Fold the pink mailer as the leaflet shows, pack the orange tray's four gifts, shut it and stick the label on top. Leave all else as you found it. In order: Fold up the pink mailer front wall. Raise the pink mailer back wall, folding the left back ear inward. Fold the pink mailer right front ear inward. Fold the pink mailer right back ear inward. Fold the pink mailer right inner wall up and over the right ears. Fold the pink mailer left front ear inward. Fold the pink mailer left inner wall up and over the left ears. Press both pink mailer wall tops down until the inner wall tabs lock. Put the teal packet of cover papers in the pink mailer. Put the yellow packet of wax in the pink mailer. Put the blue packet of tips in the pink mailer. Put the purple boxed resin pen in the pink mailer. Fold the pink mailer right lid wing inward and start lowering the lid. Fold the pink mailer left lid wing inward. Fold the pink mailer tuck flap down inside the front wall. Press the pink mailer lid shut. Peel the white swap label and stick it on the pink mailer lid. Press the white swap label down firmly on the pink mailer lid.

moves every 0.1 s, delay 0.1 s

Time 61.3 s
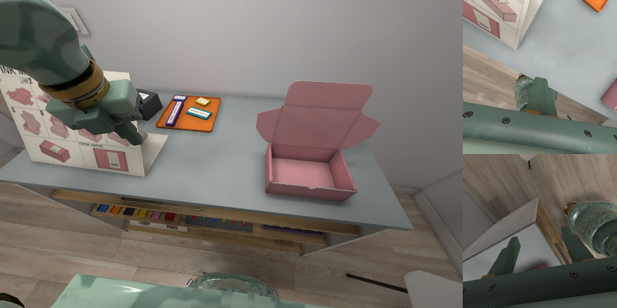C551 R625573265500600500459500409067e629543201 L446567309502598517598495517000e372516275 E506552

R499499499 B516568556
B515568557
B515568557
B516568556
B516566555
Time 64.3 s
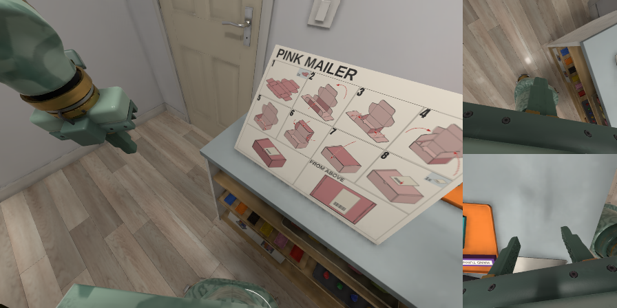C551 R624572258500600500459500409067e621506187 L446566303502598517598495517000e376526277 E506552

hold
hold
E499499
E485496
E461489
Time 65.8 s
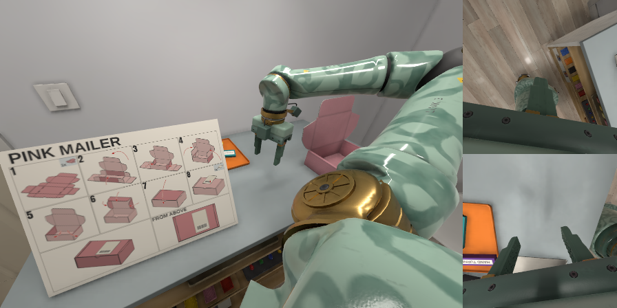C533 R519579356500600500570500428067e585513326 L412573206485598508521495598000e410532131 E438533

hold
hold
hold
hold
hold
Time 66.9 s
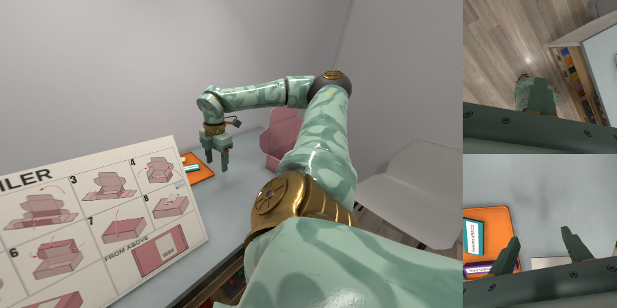C530 R481586368500600499570499428067e551522352 L417574190483598505503495600000e429533117 E427531

R465513527501513501500
R474510521500510501500
R483506513501506500500e483530511
R488504510501504500500
R489504510500505501500e489509504
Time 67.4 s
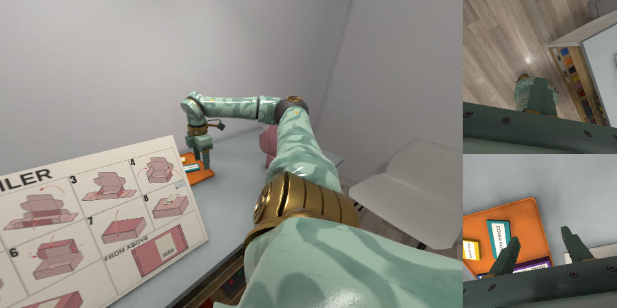C530 R468591378501600500557499418067e538538360 L417574190483598505503495600000e429533117 E427531

R488504510500505501500e488489501
R486504509501504500500
R480507514500506500500e473474499
R472511520500509500500
R466513524500512501500
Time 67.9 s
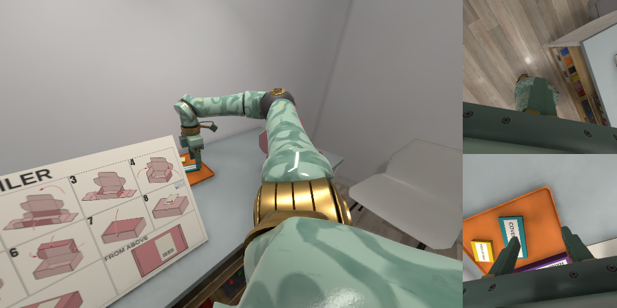C530 R458595386501600500546499411067e524527360 L417574190483598505503495600000e429533117 E427531

R463514526500513501500
R472510519500509501500
R487504508
R498499502501501501500
hold
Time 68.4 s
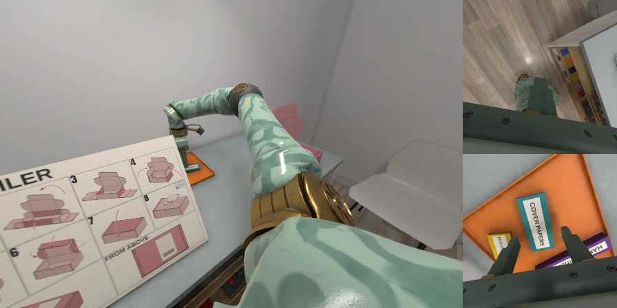C530 R447599394500600500534500406067e508526359 L417574190483598505503495600000e429533117 E427531

hold
R502507502
R505519503
R506524503500501500500
R503523502
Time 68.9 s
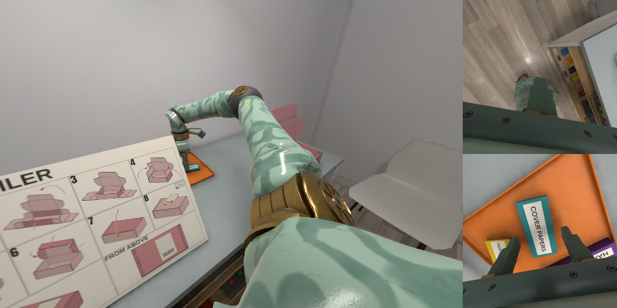C530 R449606395500600500534500406067e508529360 L417574190484599505503495600000e429533117 E427531

R501515500
R501506499
hold
R501501500499500500479
hold
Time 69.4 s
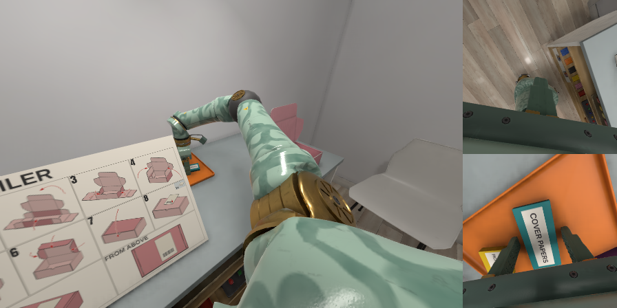C530 R449610395500600500533500406050e507531360 L417574190484598505503495600000e429533117 E427531

hold
hold
R503485499
R507471498500499500500
R519469495e530493501
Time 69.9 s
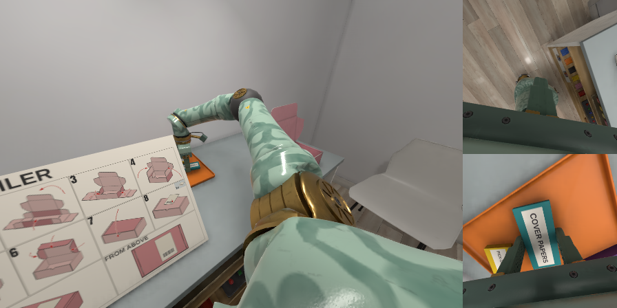C530 R450604395500600500534500406049e510528360 L417574190484599505503495600000e429533117 E427531

R531477491501499501500
R529487492
R522494494500499500500
R519496495e523514501
R519496495500499499500e522519501
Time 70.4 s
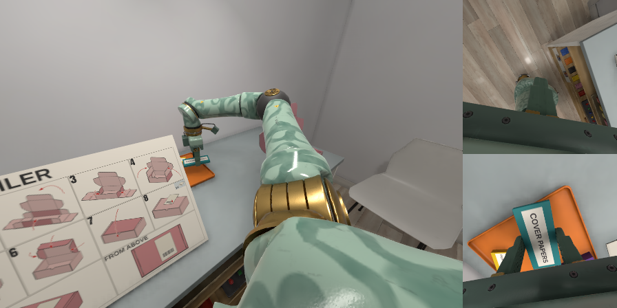C530 R463597391499600501535501406049e530532361 L418574190484599505503495600000e429533117 E427531

R520495495e523520499
R517496495500499500500e518515498
R515496495e516506497
R515497495e513492496
R516496495
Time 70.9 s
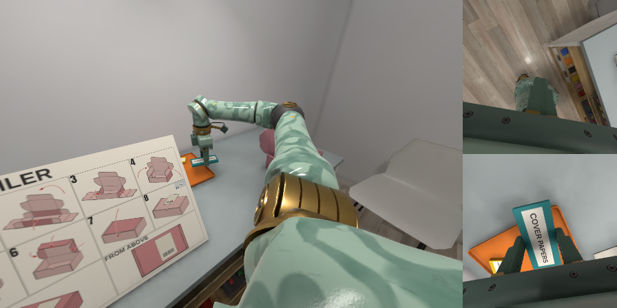C530 R472595388498600501537501407049e539537360 L417574190484598505503495600000e429533117 E427531

R515497495500499500500
R514496495
R514497495500499500500
R520495494
R533492490501498500500
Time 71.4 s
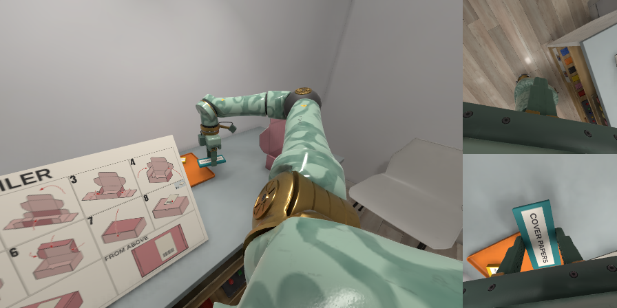C530 R481593386498600501538502408049e547527355 L418574190484599505503495600000e429533117 E427531

R545490486
R550489485500498501500
R550489487501497500500
R549490489501497500500e536488466
R549490491502497500500e534493465
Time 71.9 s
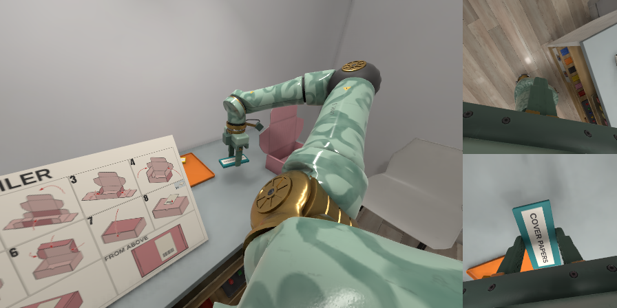C530 R506588379496600503542504409049e567514338 L418574190484599505503495600000e429533117 E427531

R551491493503496500500e530491463
R551491495502496499500e525492463
R549492500502496499500e520495468
R547495506501496499500e515497474
R547497512500496498500e509499483
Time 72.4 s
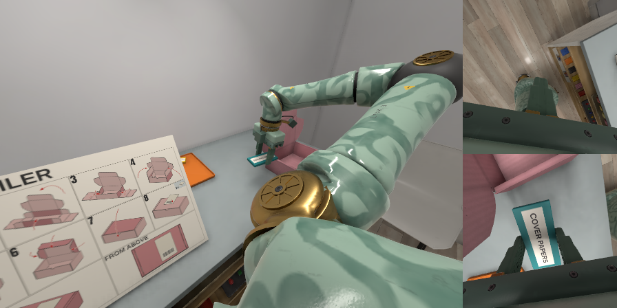C530 R534584378496600507549508413049e581511319 L417574191484598505503495600000e429533117 E427531

R545499518499496498500
R543502524498496498500
R543503528498495498500
R542504530498495498500
R542505531497495498500
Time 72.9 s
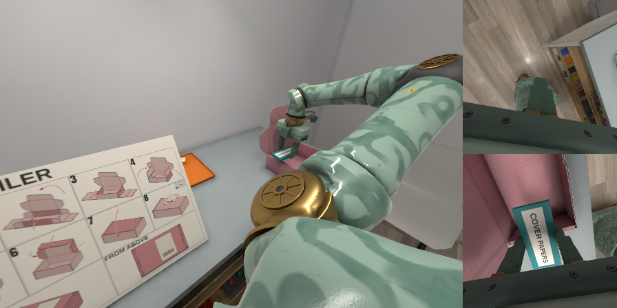C530 R556585389497600504555505417049e581512319 L418574190484598505503495600000e429533117 E427531

R541505531497495498500
R535504526498496498500
R519502514
hold
hold
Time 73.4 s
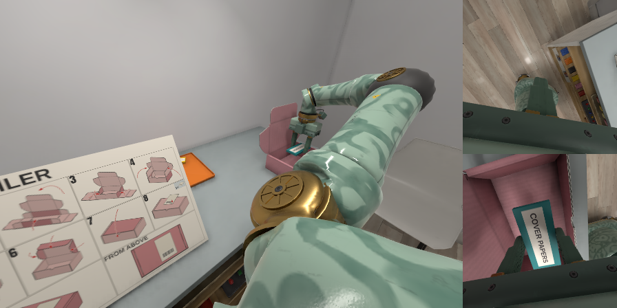C530 R572587400499600499561500421049e577517330 L418574190484598505503495600000e429533116 E427531

hold
hold
R502513500e505509501
R504527499e507516502
R503534500e505518504
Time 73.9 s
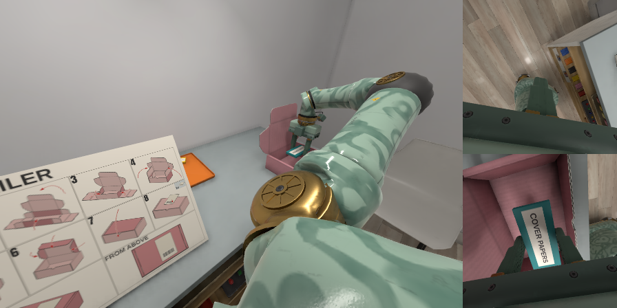C530 R573593401500600500561500420049e578521330 L417574191484598505503495600000e429534117 E427531

R501535500
R500531500
R500525500
R500517500
R500510499
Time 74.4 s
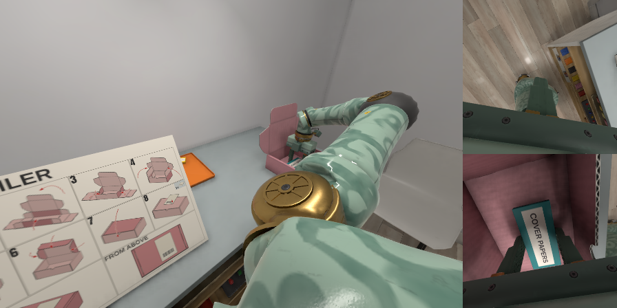C530 R573609401500600500561500421049e579528333 L417574190484598505503495600000e429533117 E427531

hold
R500500500500500500513
hold
hold
hold
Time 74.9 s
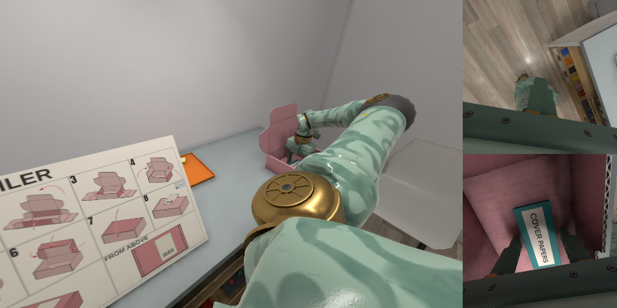C530 R573610401500600500561500421062e579529333 L417574190484598505503495600000e429533117 E427531

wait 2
R501478499
R500455499
R498448498500499500500e498477490
R494454496501497501500
R483465490502494503500
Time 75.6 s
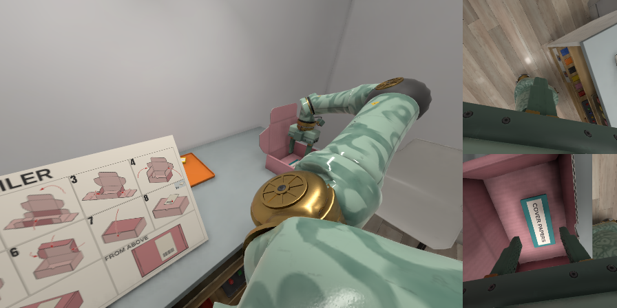C530 R572590400500600501562501422062e579519329 L417574190483598505503495600000e429533117 E427531

R472476483504491504500
R463485478505488505500
R457491475505486506503
R454494476506486506500
R453495477506486506500e512511487
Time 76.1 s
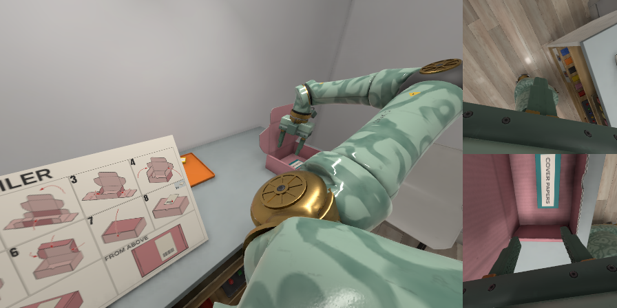C530 R551582388490599509577514438065e583514317 L417574190484599505503495600000e429533117 E427531

R453496482504487505500e509514497
R453498489503489503504e501509508
R452501496503491501500e493504518
R451502502502493500503e486502526
R451503508502494499500e479502533
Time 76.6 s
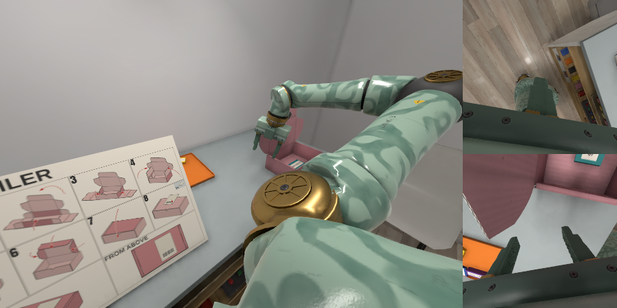C530 R524581384484598512587520455072e582518323 L417574190484598505503495600000e429533117 E427531

R451505512501495498500e474503537
R452506514501495498500
R452506515502495497504
R452507515502493497500
R451508516502491497500e463516534
